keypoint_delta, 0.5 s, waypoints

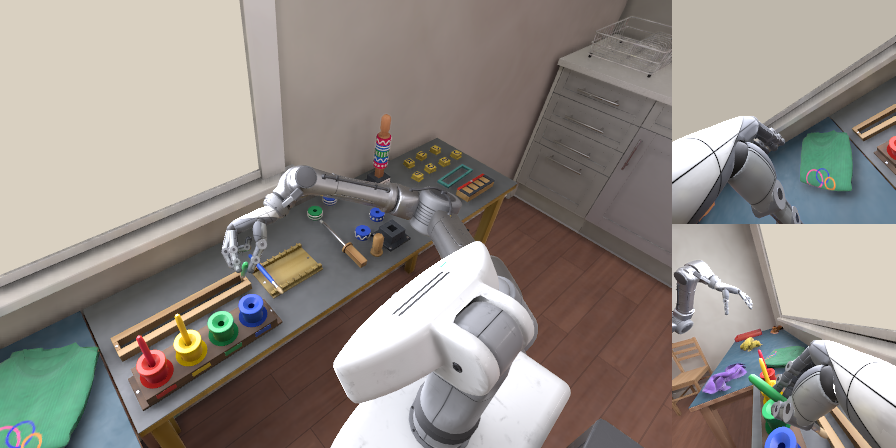R -183 713 607, -2 62 -79, -98 -16 -10, 9, tips 16 35 134, 27 60 136, 7 61 135, -11 45 65. L -515 557 227, 0 100 0, 71 0 -70, 104, tips 9 10 133, 25 -112 135, 7 -113 135, -11 -113 131. Base. Camera 895, 2 69 73, 100 -3 0

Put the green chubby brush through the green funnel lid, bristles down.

R468526450455387450472397463t500508498i499495498m499498499r500501499 L500500500500500500500500500 B500500500
